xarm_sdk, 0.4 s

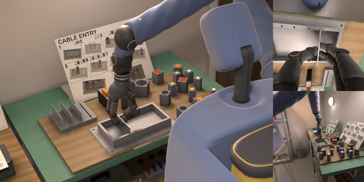R 657 86 960, -1 10 -100, -9 99 10, 0, tips 0 -11 177, 15 11 178, -15 10 178. Camera -682 598 1972, 78 -34 -53, -44 -90 -7
arm.set_servo_cartesian([656.9, 85.7, 959.7, 174.4, 0.0, -175.0])
arm.set_gripper_position(0)
arm.move_thumb(0.0, -11.1, 176.8)
arm.move_index(15.2, 11.0, 178.3)
arm.move_middle(-15.2, 10.5, 178.1)

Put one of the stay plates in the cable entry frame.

arm.set_servo_cartesian([656.8, 85.4, 960.2, 174.4, 0.0, -175.0])
arm.set_gripper_position(62)
arm.move_thumb(0.0, -17.5, 176.1)
arm.move_index(15.2, 15.8, 177.4)
arm.move_middle(-15.2, 16.6, 177.5)
